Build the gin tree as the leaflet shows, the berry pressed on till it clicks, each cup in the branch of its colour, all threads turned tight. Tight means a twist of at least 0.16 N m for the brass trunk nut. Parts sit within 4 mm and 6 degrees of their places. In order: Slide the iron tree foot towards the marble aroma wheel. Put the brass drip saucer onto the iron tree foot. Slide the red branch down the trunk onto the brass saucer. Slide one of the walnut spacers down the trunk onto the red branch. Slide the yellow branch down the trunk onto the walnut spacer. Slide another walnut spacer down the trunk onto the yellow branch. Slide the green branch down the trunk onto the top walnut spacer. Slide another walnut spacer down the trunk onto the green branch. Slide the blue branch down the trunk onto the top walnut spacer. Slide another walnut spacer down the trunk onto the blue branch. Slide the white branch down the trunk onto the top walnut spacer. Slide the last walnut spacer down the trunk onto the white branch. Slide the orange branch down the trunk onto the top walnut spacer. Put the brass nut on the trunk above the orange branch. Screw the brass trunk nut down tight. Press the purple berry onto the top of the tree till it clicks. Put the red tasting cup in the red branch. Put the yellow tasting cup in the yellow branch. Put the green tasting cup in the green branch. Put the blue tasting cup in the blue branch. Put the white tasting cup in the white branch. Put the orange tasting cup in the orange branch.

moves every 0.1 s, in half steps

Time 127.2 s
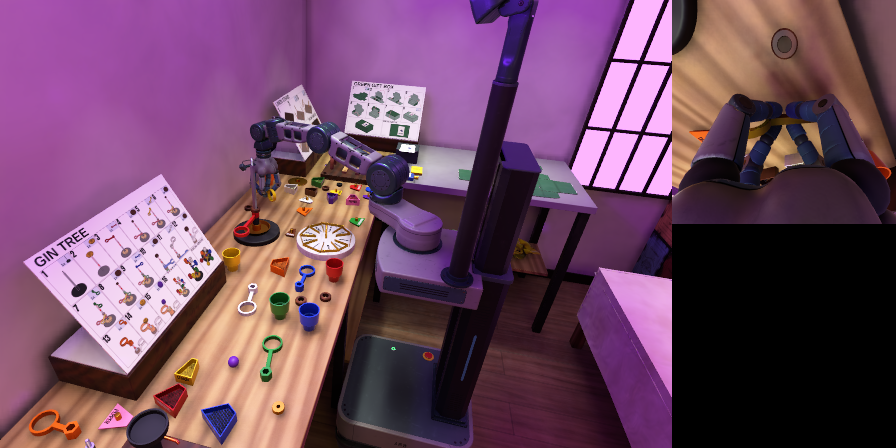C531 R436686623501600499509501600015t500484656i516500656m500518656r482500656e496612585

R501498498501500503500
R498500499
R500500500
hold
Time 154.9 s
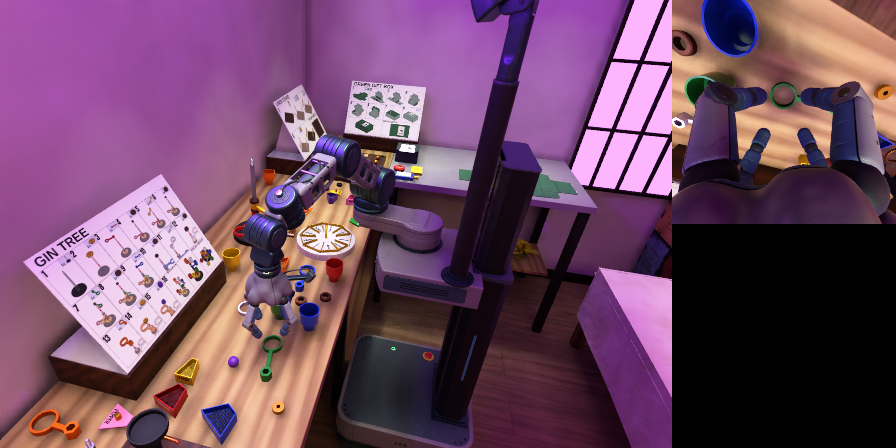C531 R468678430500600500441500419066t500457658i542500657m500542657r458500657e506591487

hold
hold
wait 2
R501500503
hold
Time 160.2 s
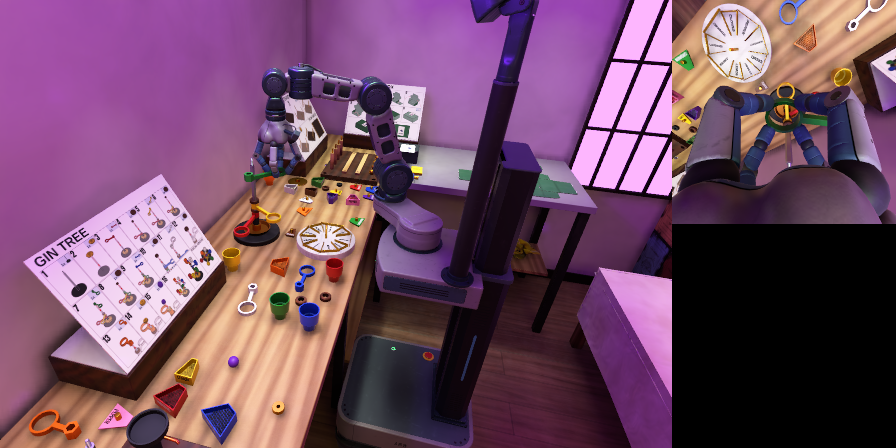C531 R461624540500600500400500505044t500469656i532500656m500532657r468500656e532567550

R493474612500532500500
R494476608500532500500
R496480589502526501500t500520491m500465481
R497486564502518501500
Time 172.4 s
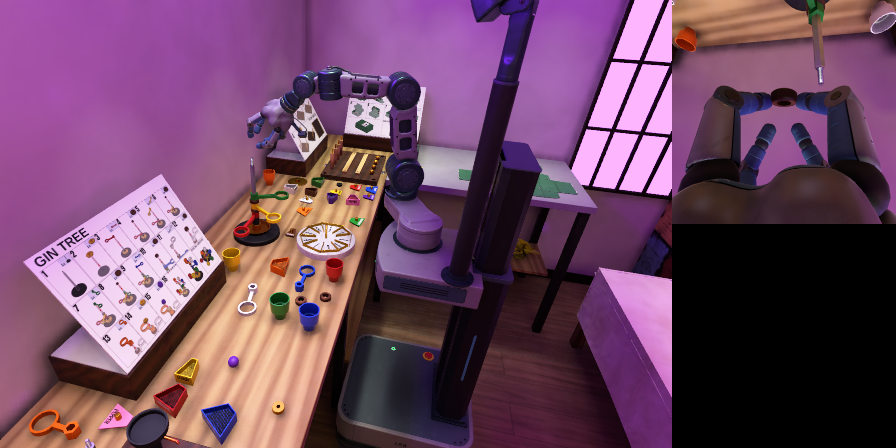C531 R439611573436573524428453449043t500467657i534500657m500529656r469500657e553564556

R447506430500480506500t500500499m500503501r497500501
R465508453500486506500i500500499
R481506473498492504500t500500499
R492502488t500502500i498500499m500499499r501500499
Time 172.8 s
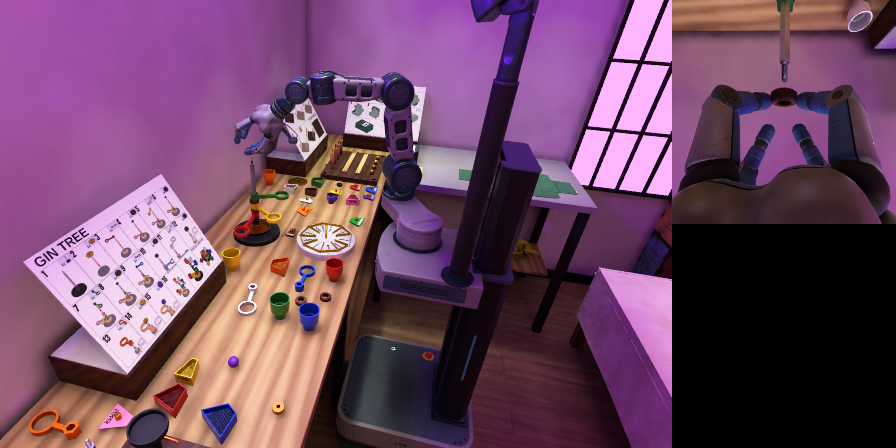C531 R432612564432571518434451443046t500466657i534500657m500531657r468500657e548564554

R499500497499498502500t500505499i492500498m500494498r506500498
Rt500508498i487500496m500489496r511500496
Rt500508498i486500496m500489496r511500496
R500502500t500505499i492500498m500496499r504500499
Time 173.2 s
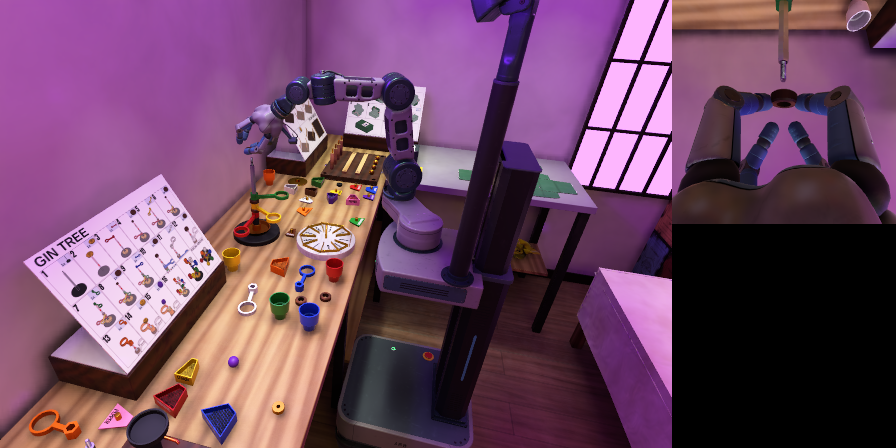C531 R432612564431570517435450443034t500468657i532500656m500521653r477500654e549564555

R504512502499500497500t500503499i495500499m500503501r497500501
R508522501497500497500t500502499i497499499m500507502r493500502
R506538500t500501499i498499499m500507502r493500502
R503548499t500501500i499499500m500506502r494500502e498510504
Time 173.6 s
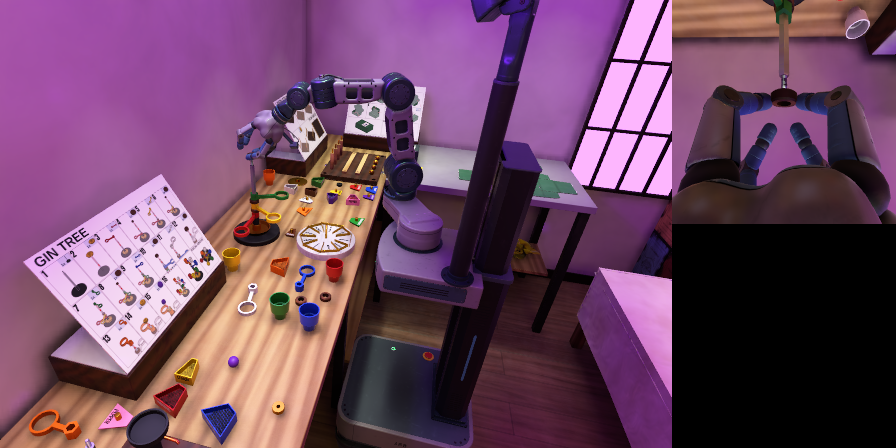C531 R433618564432572516434450444041t500467657i533500657m500527655r472500655e549564555

R502544501t500500501
R502534501t500502500i496499499m500500501r500500501
R500532500m500499500r501500500
R498540499t500503499i496499499
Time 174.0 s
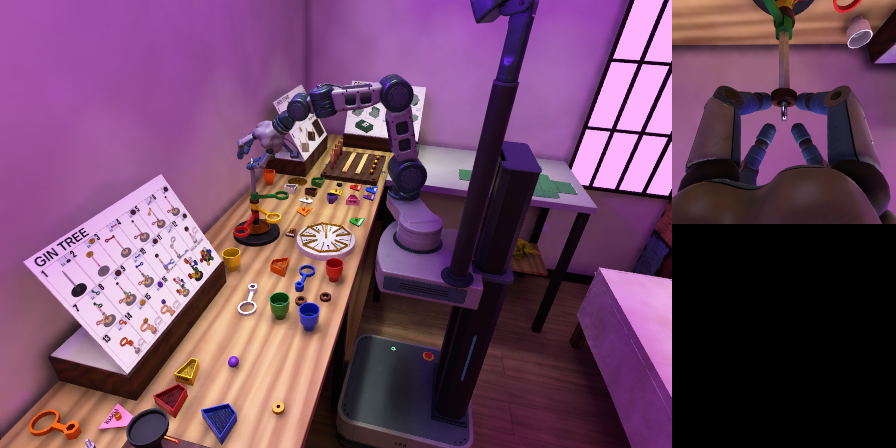C531 R433626564432572516434450444043t500467657i533500657m500528656r470500657e548566555

R500552500i498499499m500501500r499500500
R502564501t500502500i498499500
R502572501t500501500i499499500m500502501
R502572501r499500501
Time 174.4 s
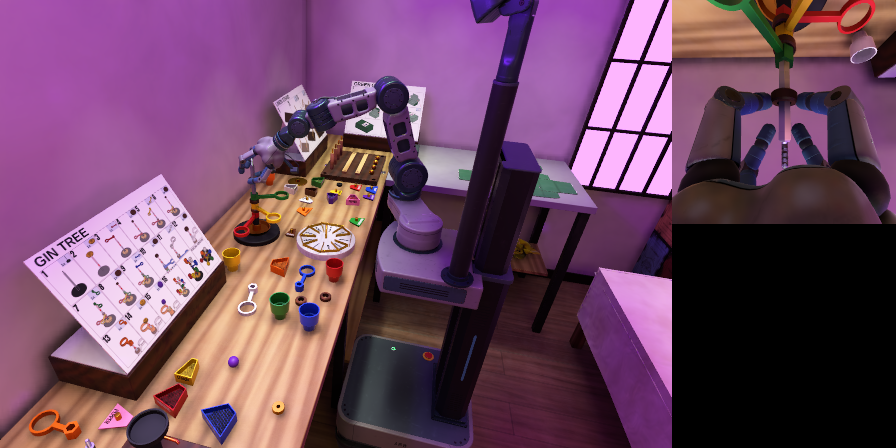C531 R433640564432572516434450444044t500467658i534500658m500529657r469500657e545567555

R500558500
R501544498r499500500
R501530498r499500500
R502520501
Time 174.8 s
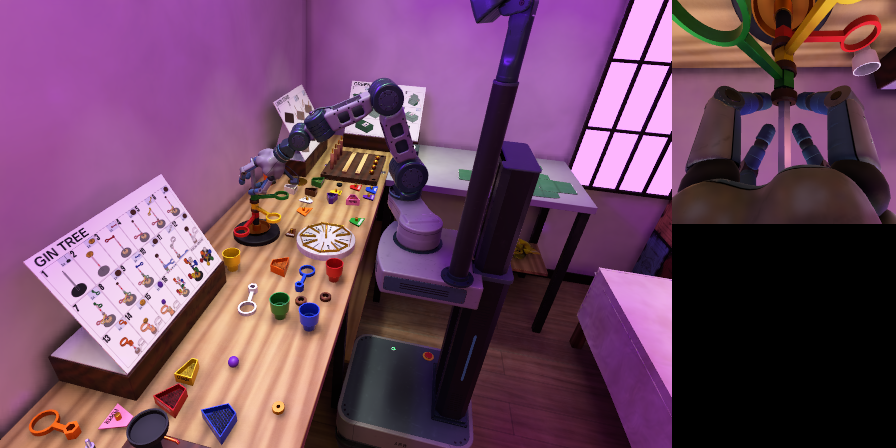C531 R433649564432572516434450444044t500467658i534500658m500530657r468500657e541568555

Rm500501500
R500502500501500498500
Ri499500500
hold
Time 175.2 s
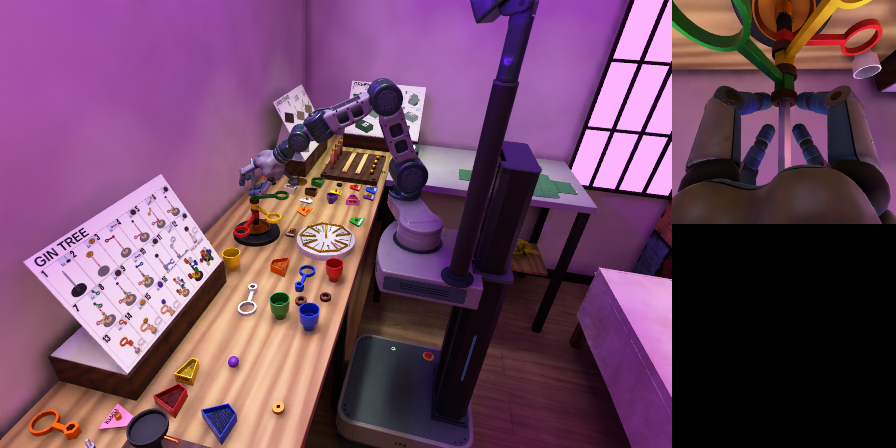C531 R433649564433572516434451443045t500467658i534500658m500531657r468500657e541569555

hold
Rt500501500
Rt500500499i499500500
Rt500498500i502500500m500502500r498500500
Rt500495500i504500500m500505500r495500500
Rt500490500i510500499m500511500r490500500
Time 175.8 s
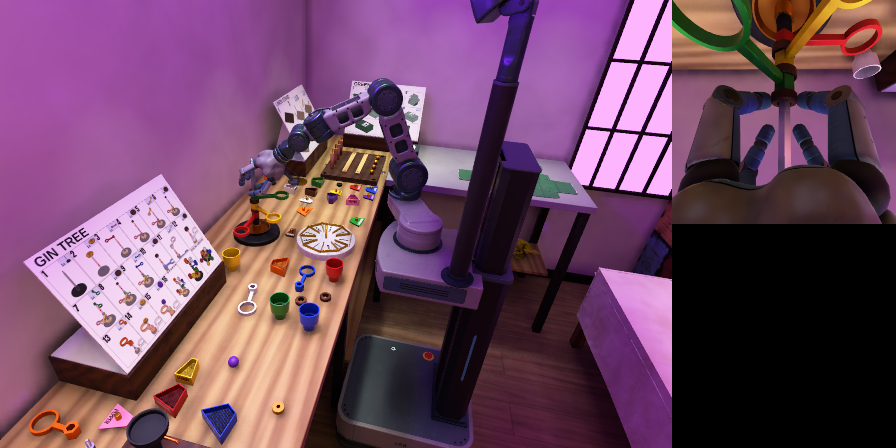C531 R433649564433572516434451443049t500465658i536500658m500533657r466500657e541569555

hold
Rt500495500i505500500
Rt500499500i501500500
R507498499
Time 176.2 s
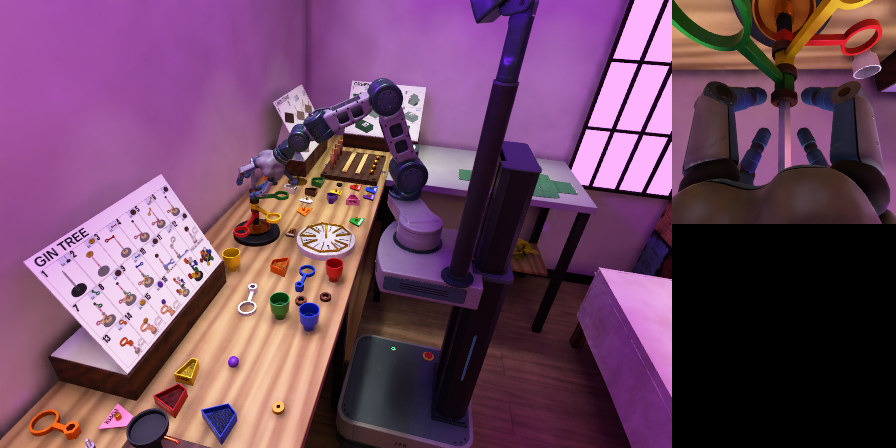C531 R433649564433572516434451443066t500457657i543500657m500542657r458500657e541569555

R521494496t500501500
R541490489
R560486481501498498500
R577486471506492492500
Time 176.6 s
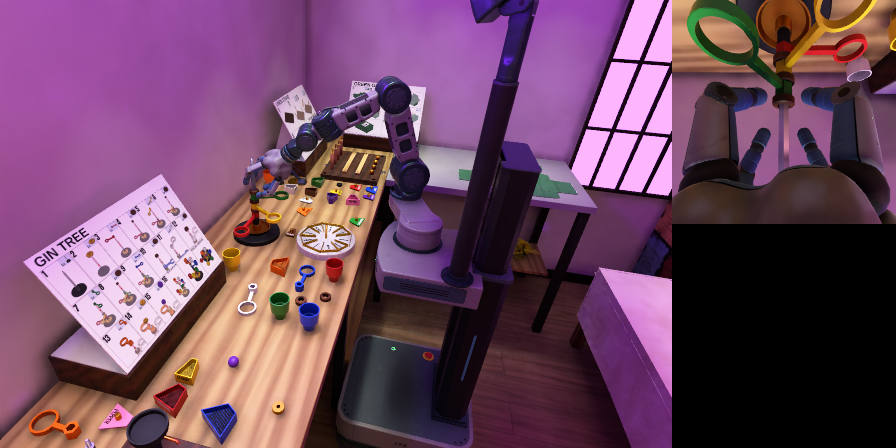C531 R441647562433572516434451443066t500458657i543500657m500542657r458500657e548566555

R587486456512482481500
R593490443517472475500
R594494435521466470500
R587504432521460465500
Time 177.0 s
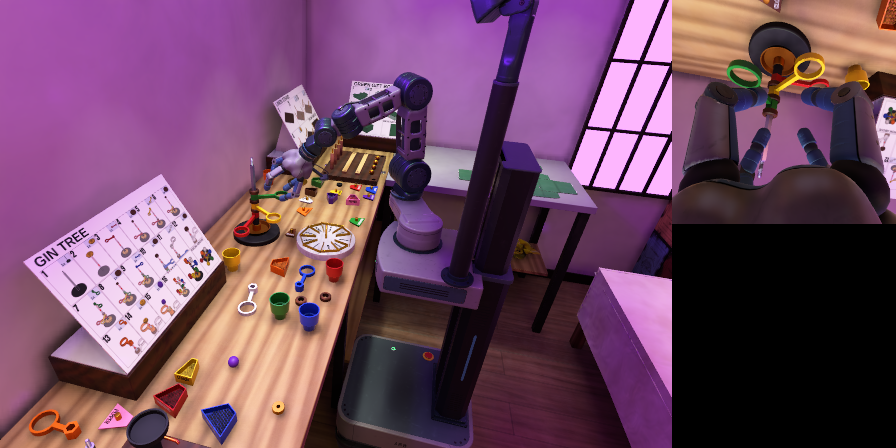C531 R461645551442580514440469427066t500458657i543500657m500542657r458500657e562563556

R574522425521454461500
R550546426519448458500
R523570429519446458500
R509580432516442461500
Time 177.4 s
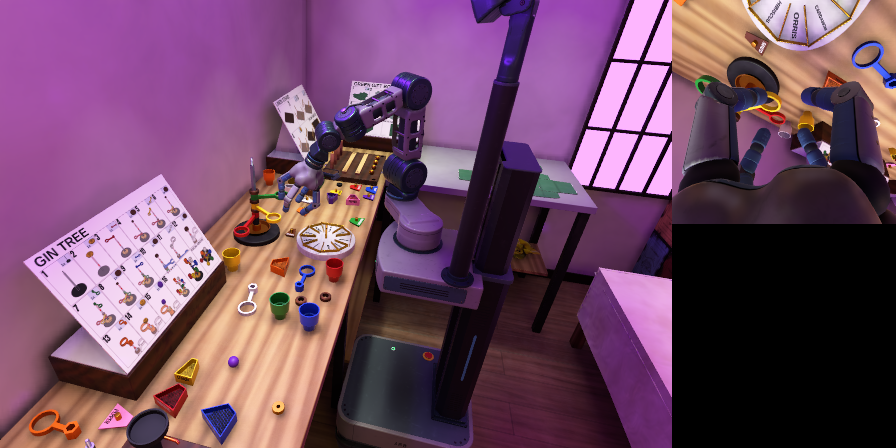C531 R473654536462592509465495406066t500458657i543500657m500542657r458500657e557564553

R511576431513438464500
R524566432509436467500e437516463
R533558431507436468500e447518465
R538552434503436471500
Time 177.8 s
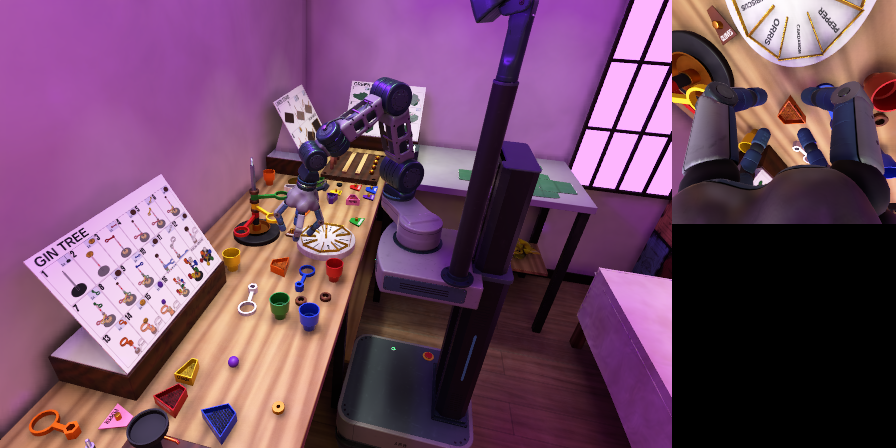C531 R476668523481598505505506400066t500458657i543500657m500542657r458500657e543567545

R538546434500436474500
R534538443498444478500
R528526459498460484500
R516516476498478490500
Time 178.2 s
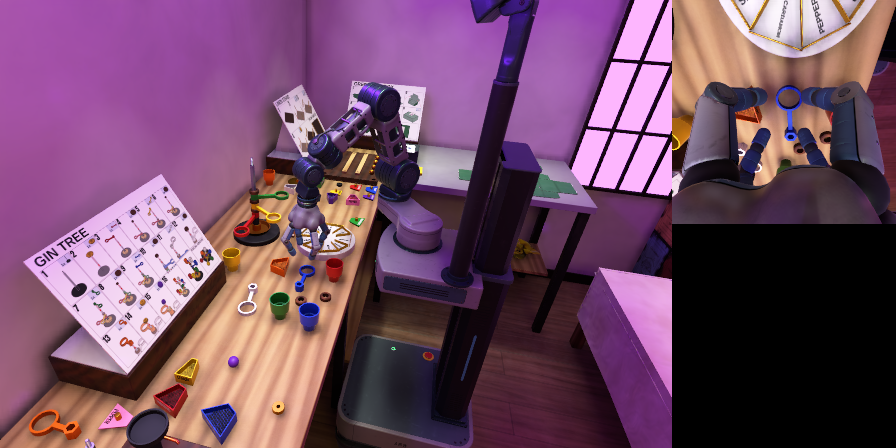C531 R485678509499600501550502413066t500458657i543500657m500542657r458500657e535569539

hold
R501500498498498499500
hold
hold
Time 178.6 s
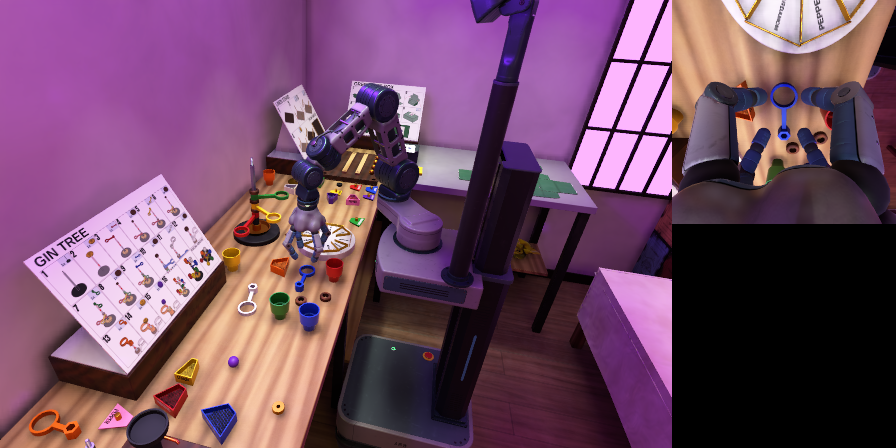C531 R486678508500600500553500415066t500458657i543500657m500542657r458500657e534569539

R500512500
R500526500
R500546500
R500560500
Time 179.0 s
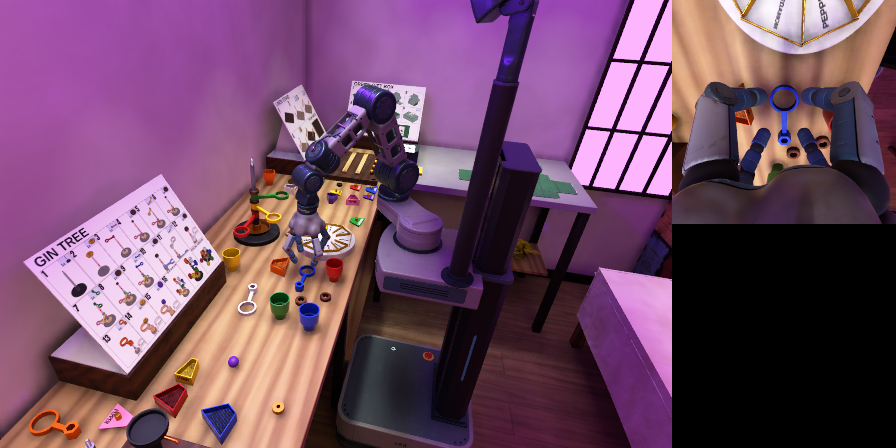C531 R486684508501600500553500415066t500458657i543500657m500542657r458500657e531571537

R500560500
R500552500
R502536501
R500522500
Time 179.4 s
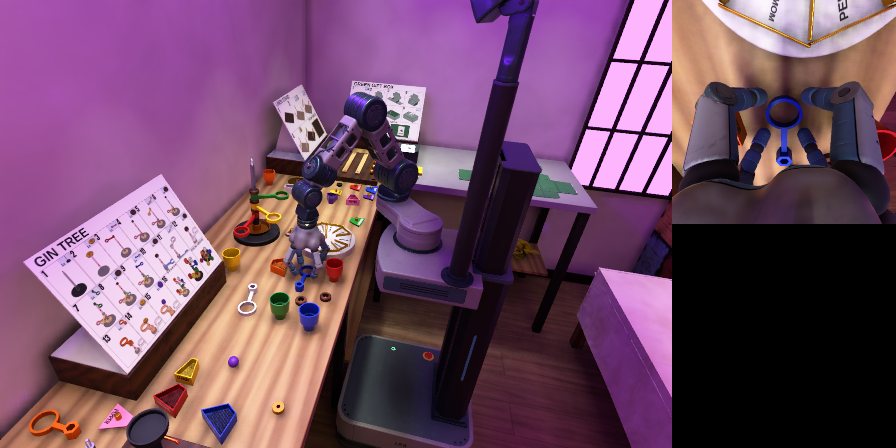C531 R486695507501600500553500415066t500458657i543500657m500542657r458500657e525575533

hold
hold
R500502500500498500500t500506500i494500500m500495500r505500500
Rt500512500i488500500m500489500r511500500
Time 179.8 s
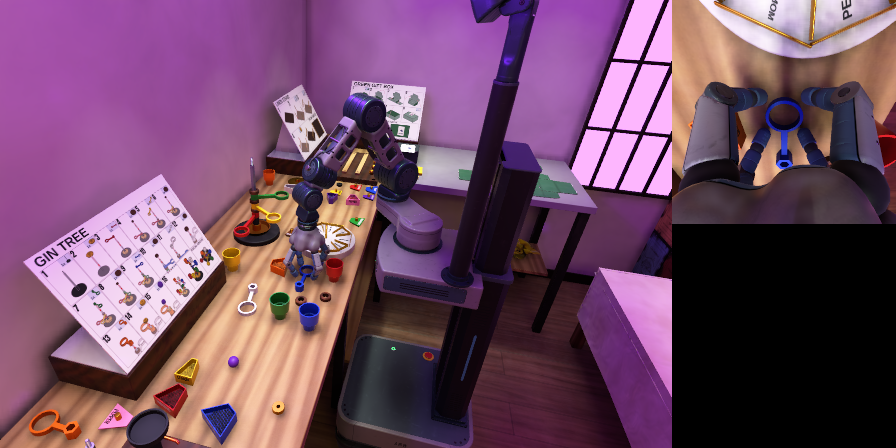C531 R486695508500600500553500416064t500459657i542500657m500542657r458500657e525575533

Rt500511500i488500500m500489500r511500500
Rt500509497i486500496m500486496r513500496
Rt500517493i473500489m500473489r526500489
Rt500521490i468500484m500468484r531500484
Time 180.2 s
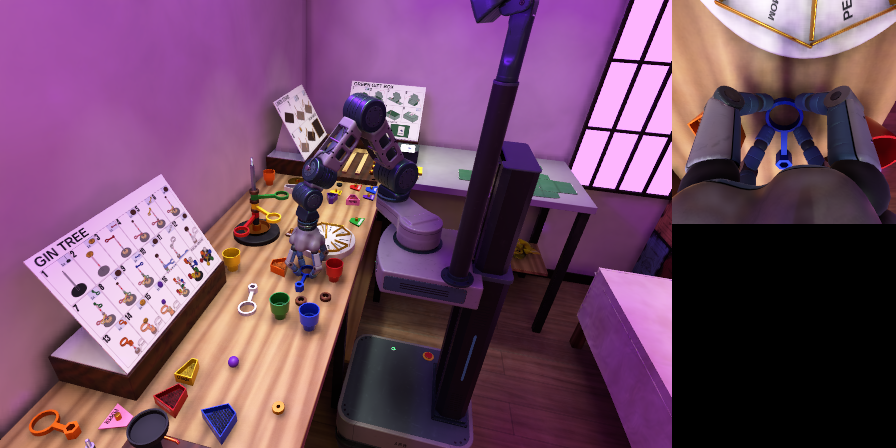C531 R486696507500600500554500416045t500469656i532500657m500533657r468500656e525575533

R500500500t500521490i467500483m500466483r532500483
R500488500t500522490i466500482m500465482r533500483
R499470502r533500482
R498444516m500465481
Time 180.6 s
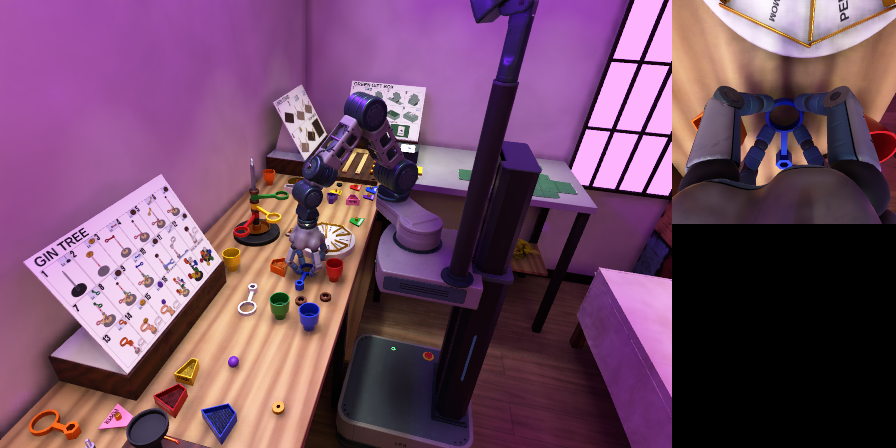C531 R486693508500600500554500416044t500469656i532500657m500532657r469500656e526574534

R495426537
R487422568500502500500
R480426589
R470424594500502500500
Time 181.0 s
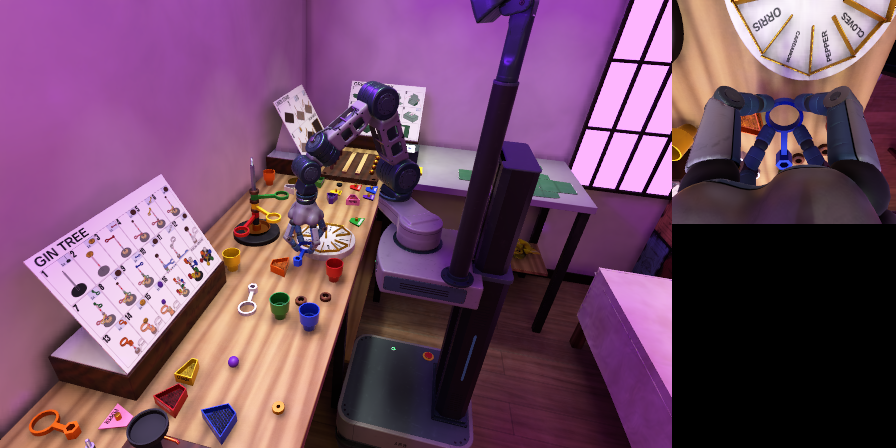C531 R484677520500600500553500415044t500469656i532500657m500532657r469500656e536568544

R462416586
R456412579
R455410577501502498500
R454408574
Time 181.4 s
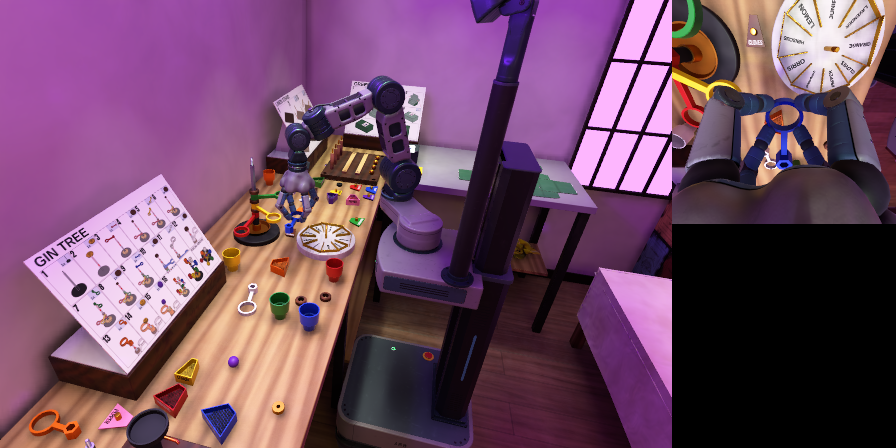C531 R475659538500600499552500415044t500469656i532500657m500532657r469500656e541566552

R453406572
R451406571
R450408573e470510516
R448412574502502501500e458516517
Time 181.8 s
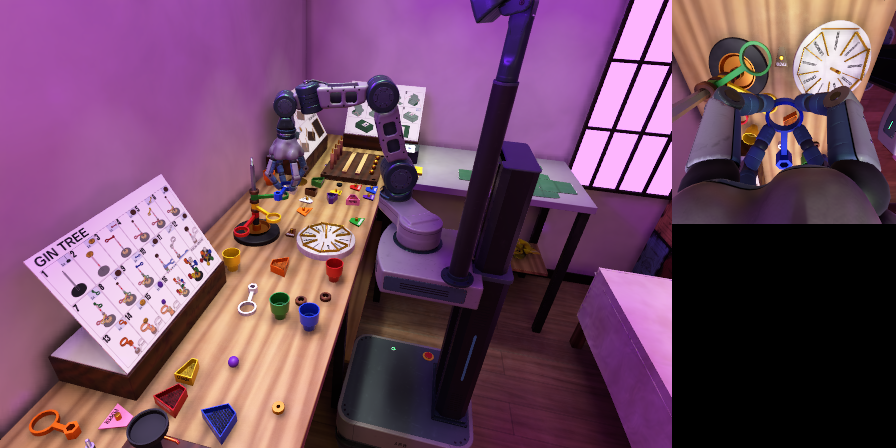C531 R465639553500600500552499415044t500469656i532500657m500532657r469500656e537567555

R447416576
R448430569
R451444562e435508501
R450452559500502500500e428510496
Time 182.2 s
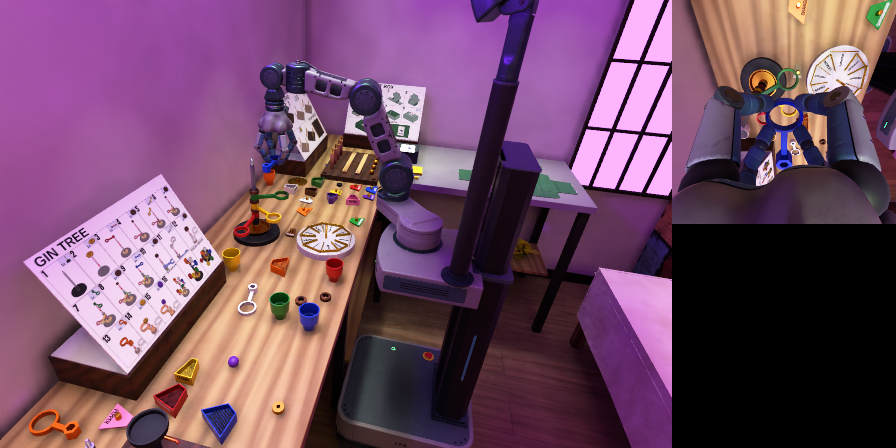C531 R456624567500600500551500414044t500469656i532500657m500532657r469500656e525570557

R438458565e410528508
R435470573
R449490561503502499500
R466502536
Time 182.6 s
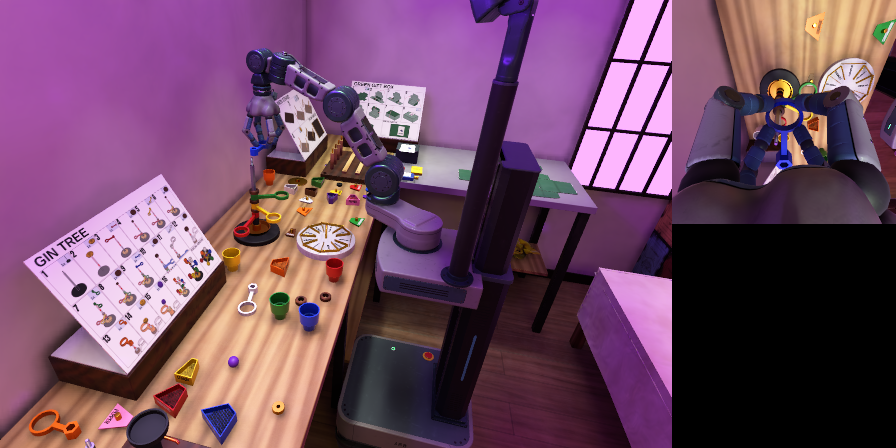C531 R444616582500600499550499413044t500469656i532500657m500532657r469500656e507577560

R483504515
hold
hold
hold
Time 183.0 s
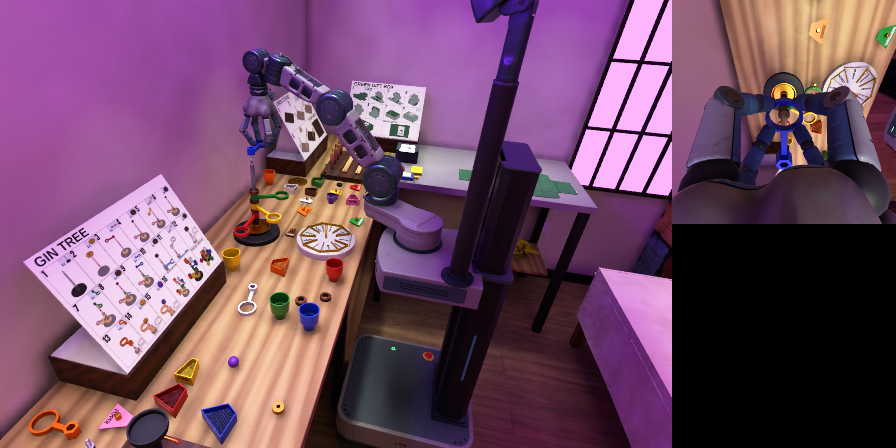C531 R442617584500600500550500413044t500469656i532500657m500532657r469500656e504580561

hold
hold
R499508502
R499520502499498502500
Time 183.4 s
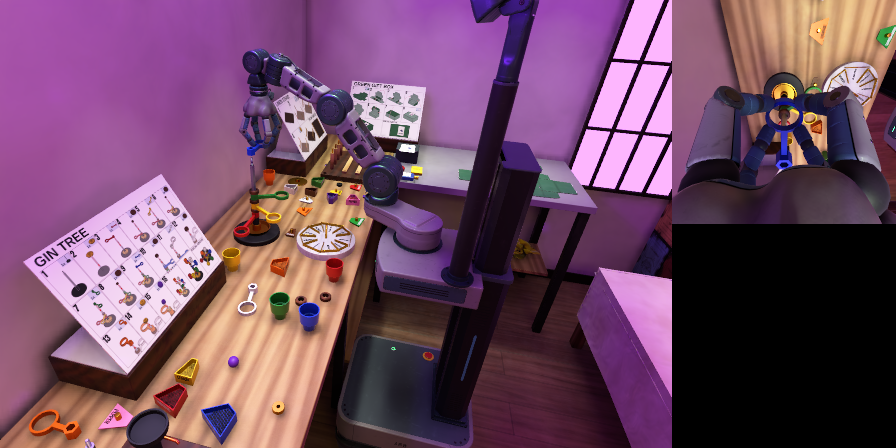C531 R442617584500600501550500413044t500469656i532500657m500532657r469500656e504579561

R499534502
R500542500
R500538500
R500528500
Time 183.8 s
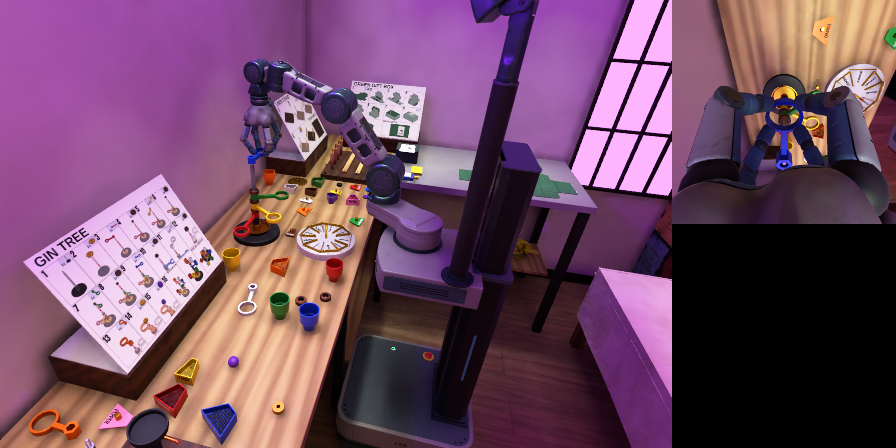C531 R441625585500600500551500414044t500469656i532500657m500532657r469500656e508578562

R500520500
R500518500
hold
R500504500
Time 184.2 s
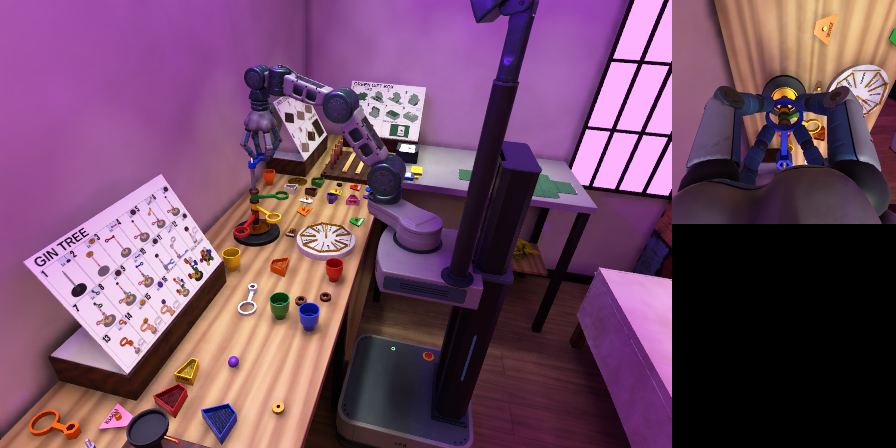C531 R441629585500600500551500414044t500469656i532500657m500532657r469500656e509578562

Rt500521491i466500481m500464480
hold
hold
R500512500
R500528500
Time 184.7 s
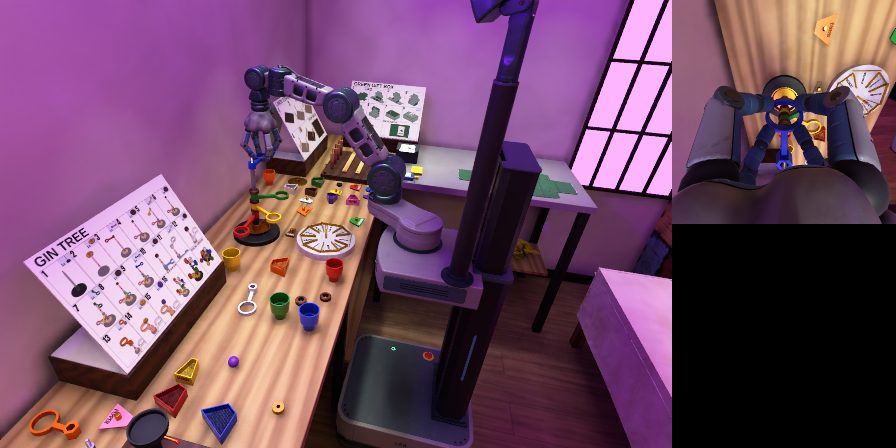C531 R441630585500600500551500414044t500469656i531500656m500532657r469500656e509578562

R500546500
R500556500
R500562500
R500558500
